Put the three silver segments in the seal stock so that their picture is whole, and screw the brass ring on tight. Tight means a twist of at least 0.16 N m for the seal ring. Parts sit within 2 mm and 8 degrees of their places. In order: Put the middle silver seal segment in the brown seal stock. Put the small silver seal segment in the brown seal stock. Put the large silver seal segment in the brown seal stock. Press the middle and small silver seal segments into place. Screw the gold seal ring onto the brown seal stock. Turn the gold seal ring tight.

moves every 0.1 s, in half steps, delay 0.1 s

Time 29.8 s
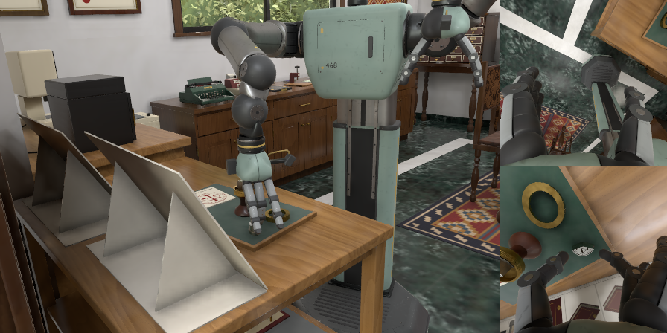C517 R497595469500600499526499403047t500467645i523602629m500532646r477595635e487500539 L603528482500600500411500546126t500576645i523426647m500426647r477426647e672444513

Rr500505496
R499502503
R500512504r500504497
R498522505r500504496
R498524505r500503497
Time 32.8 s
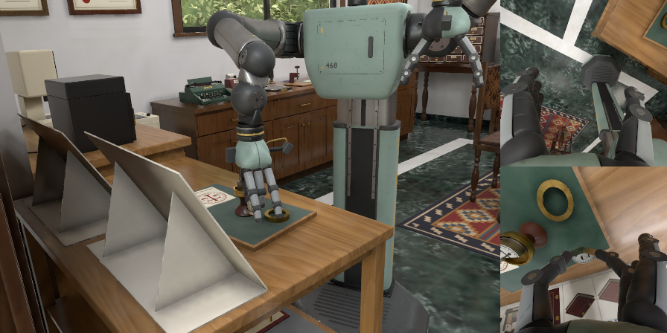C517 R495582472499600498539499408035t500473645i523586642m500525647r477583643e481487545 L603528482500600500411500546126t500576645i523426647m500426647r477426647e672444513

R475468581502478499500i500498501r500499500e439464559
R473486582502476499500r500501499
R477504573502478499500i500499500r500500499
R483518554500482500500r500498501
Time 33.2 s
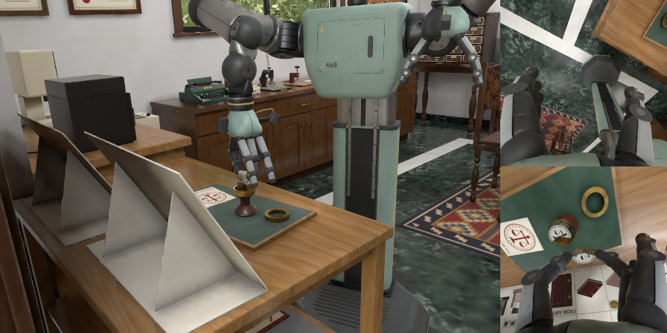C517 R491575487499600498552499415035t500473645i523583643m500525647r477582643e471481556 L603528482500600500411500546126t500576645i523426647m500426647r477426647e672444513

R491520534500488500500
R498510517i500497501r500496502
R499502507
Ri500497501
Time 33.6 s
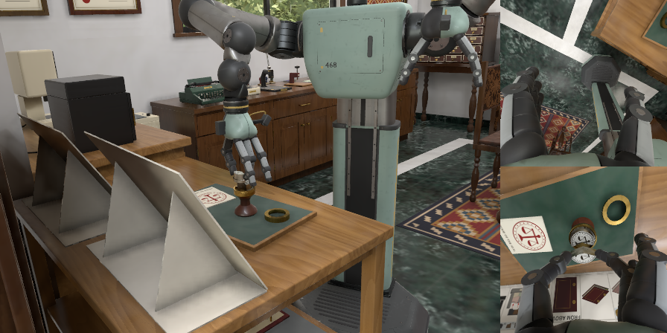C517 R489579495499600498560499420035t500473645i523581644m500525647r477581644e465482562 L603528482500600500411500546126t500576645i523426647m500426647r477426647e672444513

hold
hold
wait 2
R501500502500498500500
R503504501502496499500
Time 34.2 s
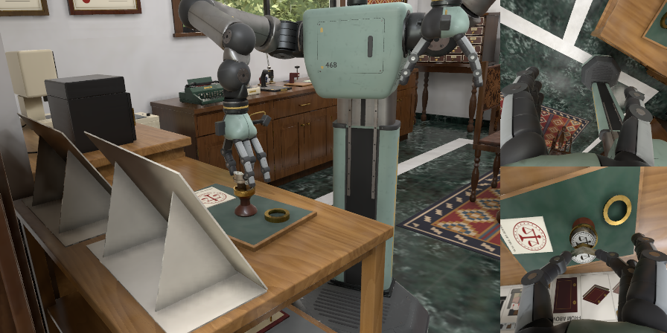C517 R489579495499600498560499420035t500473645i523578645m500525647r477579645e465483562 L603528482500600500411500546126t500576645i523426647m500426647r477426647e672444513

R503508501
R501510502
R502510504
R502510504
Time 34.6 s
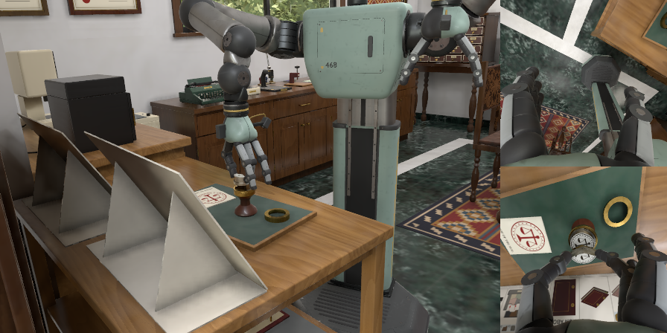C517 R489581495500600499561500421035t500473645i523578645m500525647r477579645e465484561 L603528482500600500411500546126t500576645i523426647m500426647r477426647e672444513

R502508504
R503506505
R505506506
R503508505
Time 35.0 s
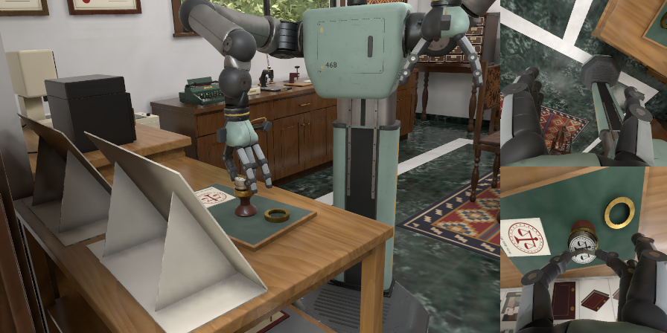C517 R489583495500600499561500421035t500473645i523578645m500525647r477579645e465485560 L603528482500600500411500546126t500576645i523426647m500426647r477426647e672444513

R501508502
R501508502
R502508504
hold
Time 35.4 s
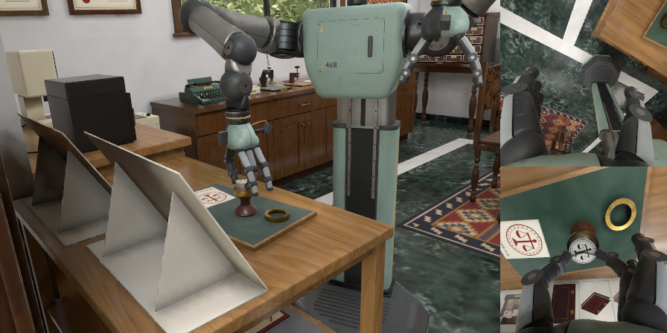C517 R490585495500600499561500421034t500473645i523578645m500525646r477579645e465486560 L603528482500600500411500546126t500576645i523426647m500426647r477426647e672444513

hold
hold
R499500503t500505499m500492498r500499500
Rt500498502i500499501m500502502r500498501
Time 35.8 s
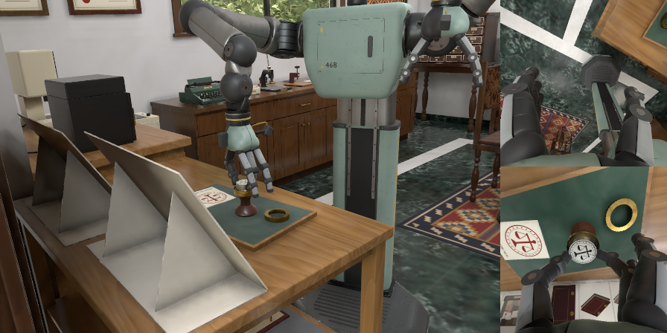C517 R490586495500600499561500421034t500472645i523578645m500525646r477579645e465486560 L603528482500600500411500546126t500576645i523426647m500426647r477426647e672444513

Rt500476505i500498501m500523505r500497501
Rt500462502i500497501m500536503r500497501
Rt500457498i500497501m500538501r500497501
R501500502i500498501m500526497
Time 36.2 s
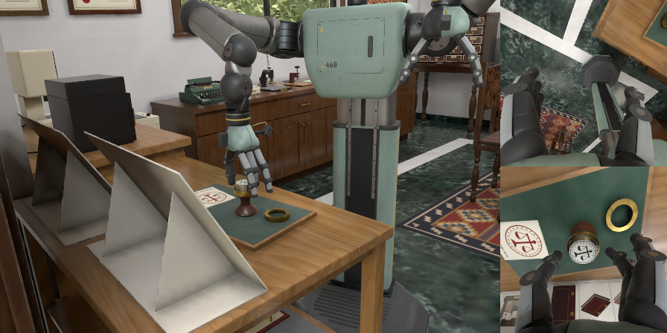C517 R490586495500600499561500421095t500442649i523575646m500555651r477575646e465487560 L603528482500600500411500546126t500576645i523426647m500426647r477426647e672444513

Rt500484497m500516497
Rt500492498m500511497
Rt500495498m500507498
R499486503500488500500t500501499i500497500m500500499r500497500
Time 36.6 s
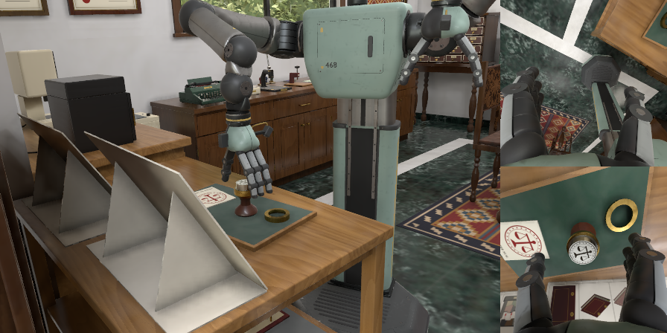C517 R490586495500600499561500421126t500426646i523574647m500571648r477575646e465487560 L603528482500600500411500546126t500576645i523426647m500426647r477426647e672444513

R500458500502458499500t500505499i500493500m500494499r500493500
R506438499502430499500t500509500i500491500m500491500r500491500e515452503
R520444494499410498500t500510500i500490500m500490500r500490500e525450496
R533464489500398500500t500510500i500490500m500490500r500490500e533460485
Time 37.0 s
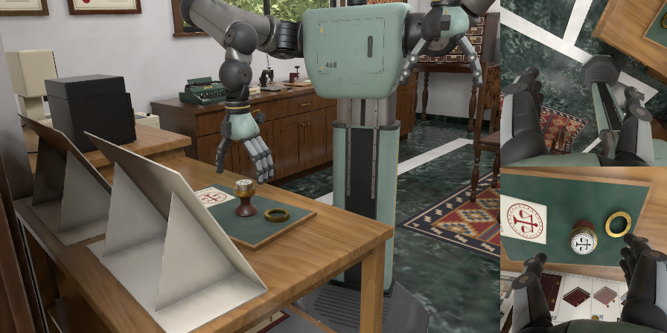C517 R492576495501600499591499458112t500434646i523564647m500564647r477565647e468478561 L603528482500600500411500546126t500576645i523426647m500426647r477426647e672444513

R538484487500394500500t500508500i500489500m500489500r500489500e539470475
R543498482502394499500t500506500i500489500m500490500r500489500
R544508481502392499500t500506499i500489500m500490500r500488500
R543534484500392500500t500506499i500490500m500491500r500490500
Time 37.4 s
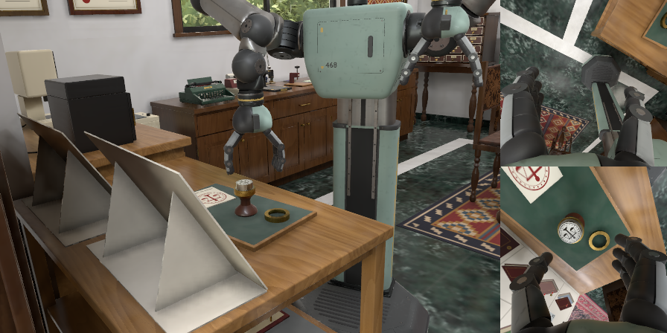C517 R499575491501600500597499526094t500441646i523553647m500553647r477553647e474473557 L603528482500600500411500546126t500576645i523426647m500426647r477426647e672444513

R544576486499392498500t500507499i500496500m500496500r500495500
R541602487499400498500t500508500i500497500m500497500r500497500e529558453
R531594490499412498500t500499500m500499500e518568461
R520568494500434500500t500508501i500493500m500494500r500493500e515554472
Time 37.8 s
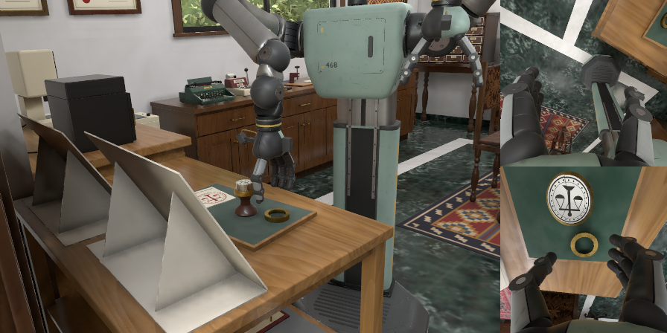C517 R508591487500600501551499586080t500448645i523546647m500546647r477546647e482479548 L603528482500600500411500546126t500576645i523426647m500426647r477426647e672444513

R509532500498466501500t500501500i500499500m500499500r500499500
R504508503498488501500t500505500
Rr500503500
hold
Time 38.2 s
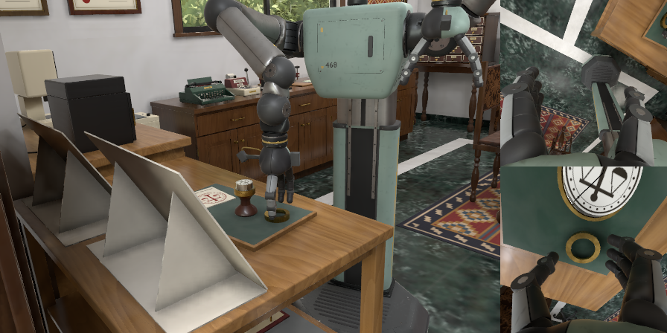C517 R510598487500600501529499596075t500451645i523544647m500545647r477544647e484486544 L603528482500600500411500546126t500576645i523426647m500426647r477426647e672444513

Rr500501500
hold
hold
hold
R499508503499500498500
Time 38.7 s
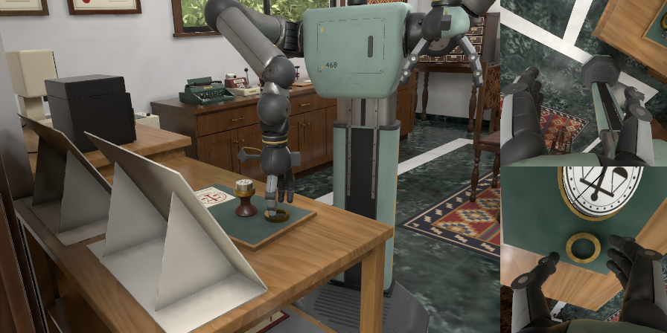C517 R510598486500600501529499596075t500452645i523545647m500545647r477545647e484486544 L603528482500600500411500546126t500576645i523426647m500426647r477426647e672444513

R498518501
R496522502
R498516501e495524498
R499510503e491524500
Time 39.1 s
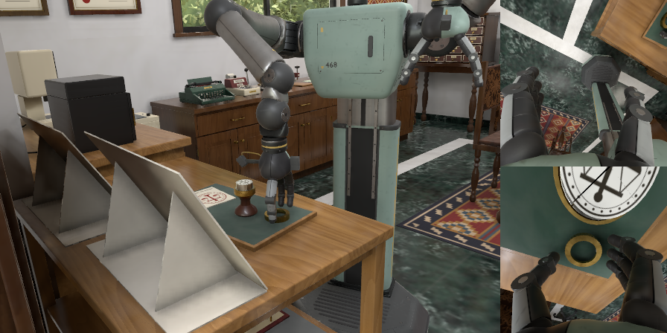C517 R510601486500600501529499596075t500452645i523545647m500545647r477545647e484488543 L603528482500600500411500546126t500576645i523426647m500426647r477426647e672444513

R499506503e492516502
Re497512499
hold
hold
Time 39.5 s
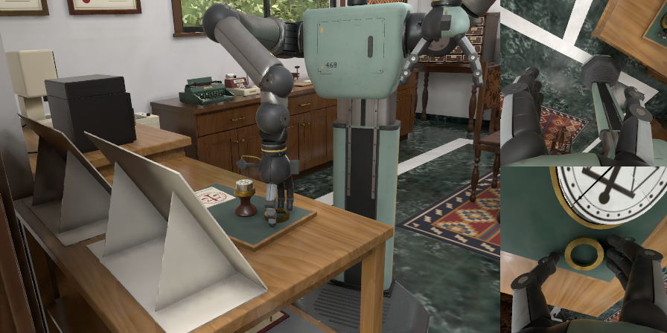C517 R510603486500600501529499596075t500452645i523545647m500545647r477545647e482492544 L603528482500600500411500546126t500576645i523426647m500426647r477426647e672444513

hold
Rt500503500i500497500m500497500r500497500
Rt500507500i500493500m500494500r500493500
Rt500510500i500490500m500490500r500490500
Rt500511500i500489500m500489500r500489500
Rt500511500i500488500m500488500r500488500
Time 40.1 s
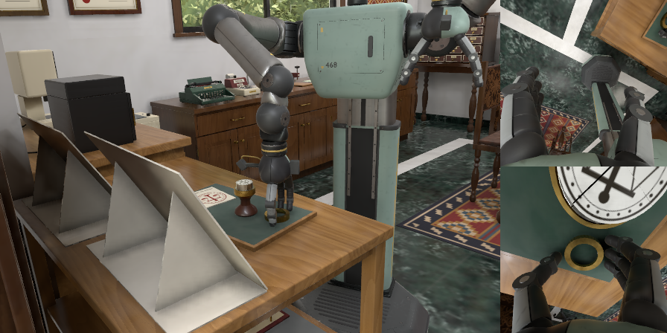C517 R510603486500600501529499596062t500459645i523538647m500538647r477538647e482492544 L603528482500600500411500546126t500576645i523426647m500426647r477426647e672444513

Ri500488500m500501500r500488500
Rt500501499i500492500m500499499r500492500
Rt500507498i500500499m500494498r500500499
Rt500514497i500498498m500489498r500498498
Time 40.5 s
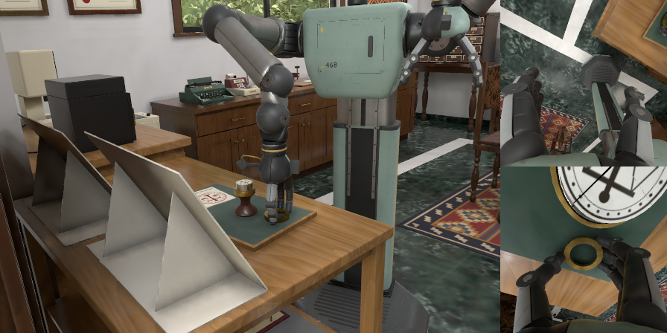C517 R510603486500600501529499596057t500461645i523528647m500536647r477528647e482492544 L603528482500600500411500546126t500576645i523426647m500426647r477426647e672444513

R499500503t500520496i500495498m500488498r500495498
hold
Rt500519496i500493499m500487498r500492499
Rm500486498
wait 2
R499468503498470501500
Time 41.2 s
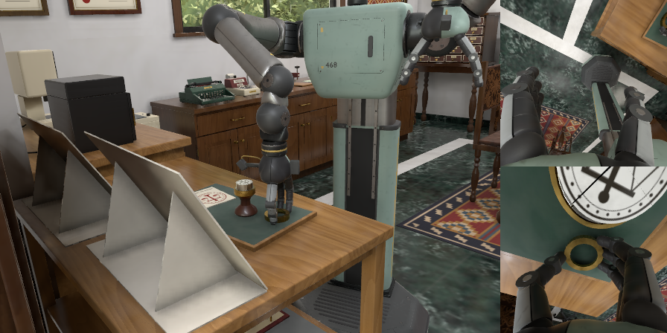C517 R510603486500600500529499596055t500464645i523528646m500536647r477529646e482492544 L603528482500600500411500546126t500576645i523426647m500426647r477426647e672444513

R499434503497440499500
R499396503499420498500e514414518
R496378505500408500500
R487394509500402500500e508426528
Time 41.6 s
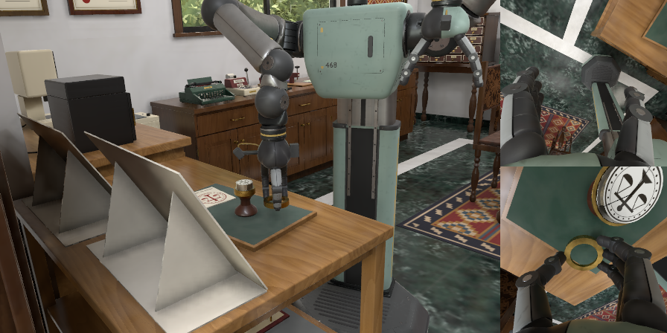C517 R510587486500600500483501599055t500464645i523528646m500536647r477529646e484475548 L603528482500600500411500546126t500576645i523426647m500426647r477426647e672444513

R474430516502402499500e492458527
R456466523502402499500e476484526
R443490530500400500500e461500529
R441502533500402500500e452516530
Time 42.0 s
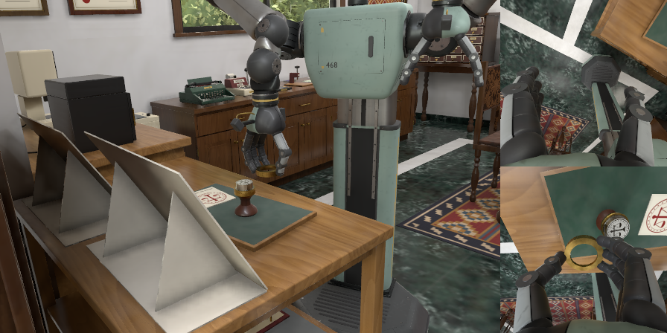C517 R505574489500600500427500568055t500464645i523528646m500536647r477529646e481469553 L603528482500600500411500546126t500576645i523426647m500426647r477426647e672444513

R443506533500404500500e456520528
R455524526502414499500e466524518
R467538519500432500500
R483530511500460500500
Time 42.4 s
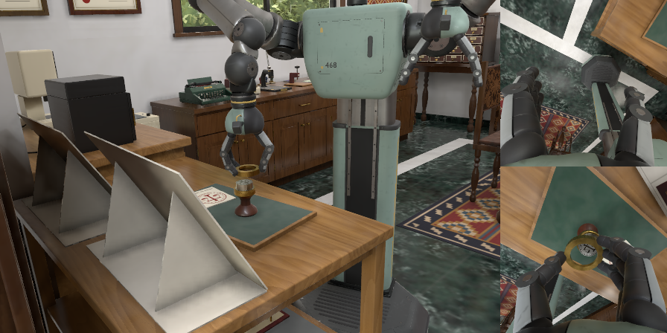C517 R492578496501600500400501499055t500464645i523528646m500536647r477529646e471473560 L603528483500600500411500546126t500576645i523426647m500426647r477426647e672444513

R494510505500484500500
R501500502
hold
hold
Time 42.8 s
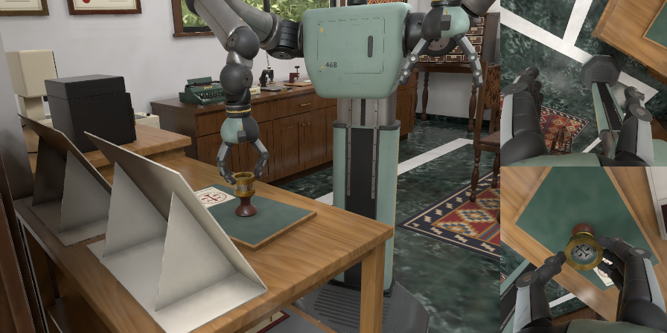C517 R491581496501600500401501487055t500464645i523528646m500536647r477529646e470474560 L603528482500600500411500546126t500576645i523426647m500426647r477426647e672444513

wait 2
R501500502
R504504503498500501500
R505508504
R505508504
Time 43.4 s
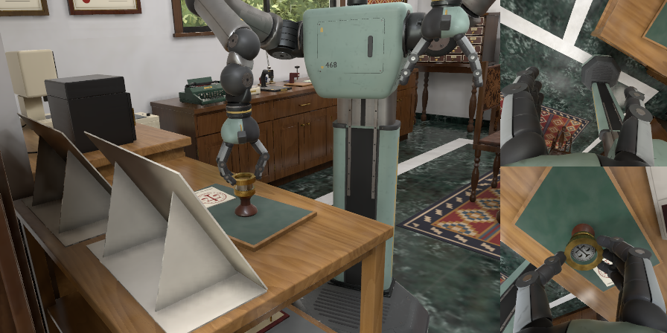C517 R491582496500600500401500487055t500464645i523528646m500536647r477529646e470474560 L603528482500600500411500546126t500576645i523426647m500426647r477426647e672444513

R501508502
R499510503
R499510503
R499510503
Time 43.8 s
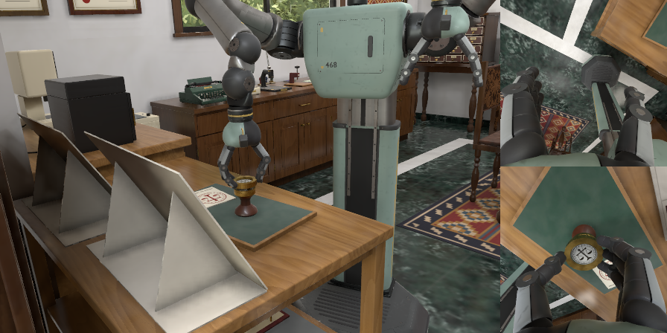C517 R491584496500600500401500487055t500464645i523528646m500536647r477529646e470476559 L603528482500600500411500546126t500576645i523426647m500426647r477426647e672444513

R501510502
R501506502
hold
hold
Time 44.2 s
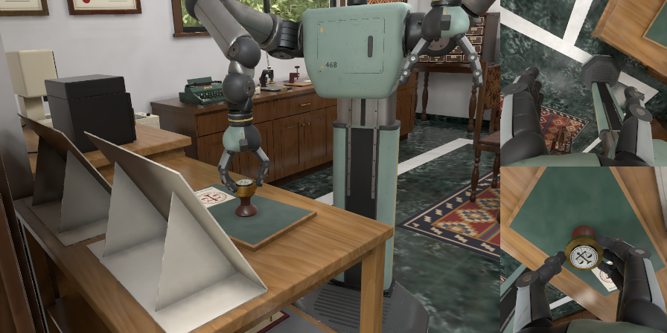C517 R491587496500600500401500487055t500464645i523528646m500536647r477529646e470477558 L603528482500600500411500546126t500576645i523426647m500426647r477426647e672444513

R502504504t500526493i500489497m500482497r500488497
R502510504500506500500t500528492i500488497m500480497r500487497
R501508502500544500500t500528491m500480496r500487496
R501508502500588500500i500488497
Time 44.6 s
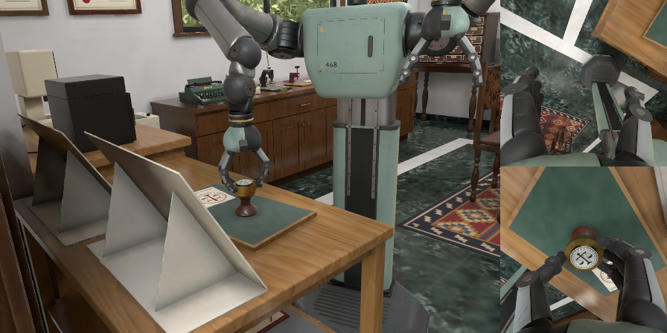C517 R491587496499600500400499492054t500465645i523528646m500536647r477529646e470477558 L603528483500600500411500546126t500576645i523426647m500426647r477426647e672444513

R501508502500608500500r500486496
R499508503500610500500
R499506503500612500500t500527492m500479496r500486497
R499506503500612500500
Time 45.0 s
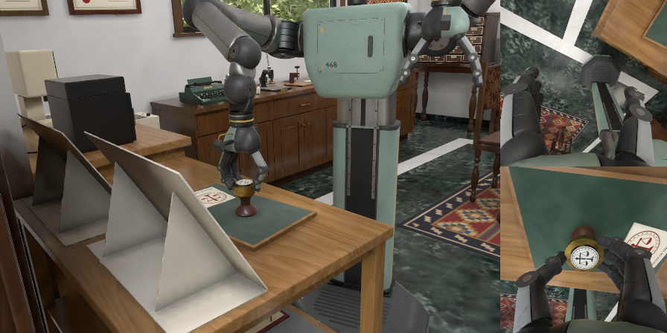C517 R491587496499600500424499565054t500465644i523528646m500536647r477529646e468483558 L603528482500600500411500546126t500576645i523426647m500426647r477426647e672444513

R499506503500612500500e491528500
R499506503499610498500
R501506502498612501500
R501506502500612500500e500516496
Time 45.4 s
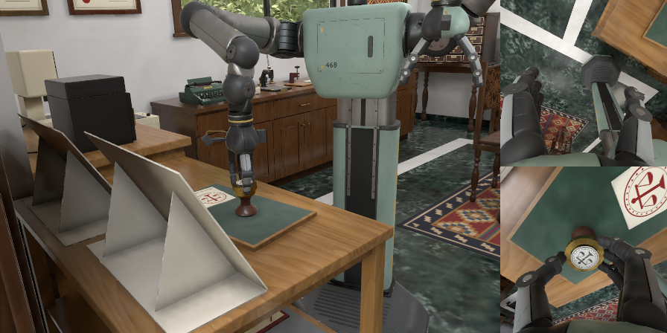C517 R491587496500600501497499600054t500465644i523528646m500536647r477529646e465488559 L603528482500600500411500546126t500576645i523426647m500426647r477426647e672444513

R501506502500612500500e501506497
R501506502498610501500e499510498
R501506502498610501500e498504501
R502506504500612500500
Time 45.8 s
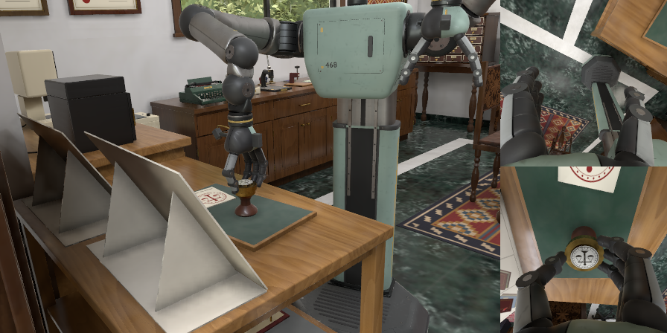C517 R491587496500600501571500570054t500465644i523528646m500536647r477528646e465490559 L603528483500600500411500546126t500576645i523426647m500426647r477426647e672444513

R502506504500612500500e503502496
R499506503498612501500
R501506502498612501500e500500500
R501506502500612500500e503502496
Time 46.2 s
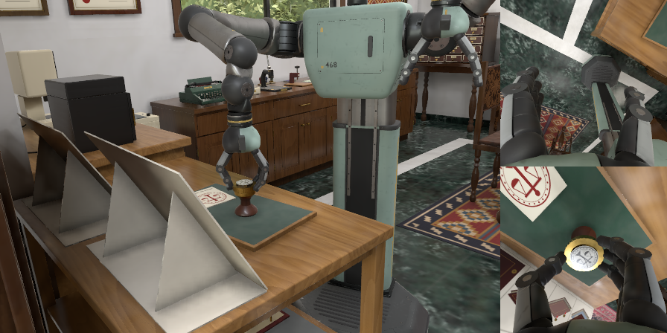C517 R491587496501600500600499495054t500465644i523528646m500536646r477528646e464490560 L603528482500600500411500546126t500576645i523426647m500426647r477426647e672444513

R501506502500612500500e503502496
R501506502500610500500e503504496
R501506502500610500500e501508497
R501506502501612502500e503502496
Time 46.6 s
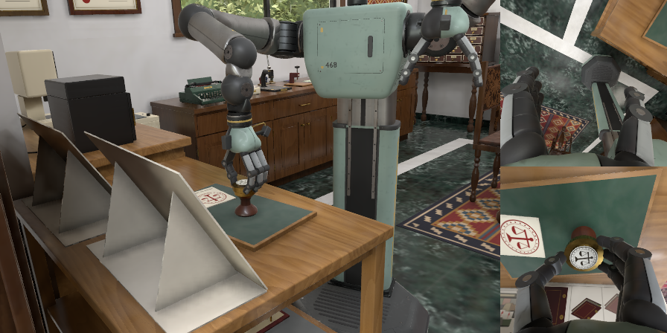C517 R491587497501600500564499423054t500464644i523527646m500536646r477528646e464490560 L603528483500600500411500546126t500576645i523426647m500426647r477426647e672444513

R501506502501612502500e501504497
R501506502500604500500e504500495
R501506502500566500500
R501506502500526500500
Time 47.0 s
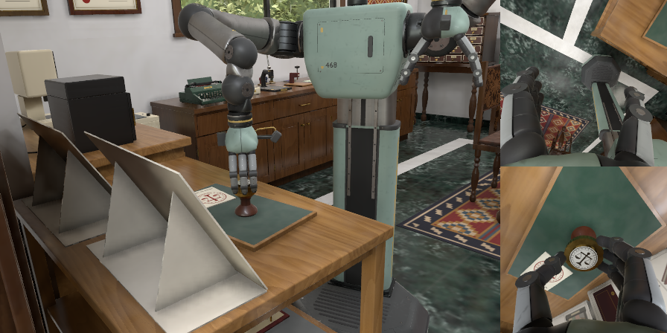C517 R491587497500600499491499400054t500464644i523527646m500536646r477528646e464489560 L603528483500600500411500546126t500576645i523426647m500426647r477426647e672444513

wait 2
Rt500522495i500491498m500485498r500490498
R501504502t500507499i500497500m500495500r500497500
R501502502t500499500i500501500m500501500r500501500
R501500502
Ri500501500m500501500r500501500
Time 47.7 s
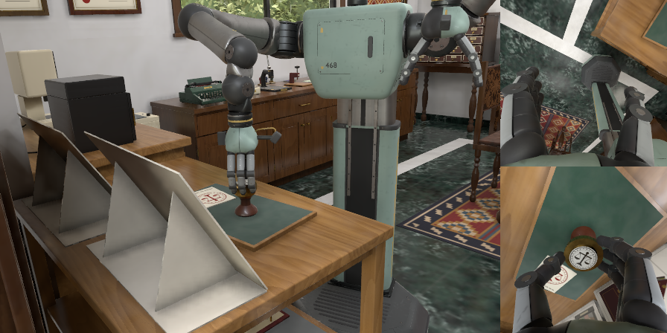C517 R491587497500600499489499401058t500462645i523528646m500537647r477530646e464489560 L603528482500600500411500546126t500576645i523426647m500426647r477426647e672444513

R499498503t500500499i500501500m500501500r500501500
Rt500498500i500503500m500503500r500503500
R499496503500492500500t500494500i500510500m500507500r500510500
R501498502500452500500t500492500i500514500r500511500
R501498502500408500500t500495500i500510500m500504500e511478494
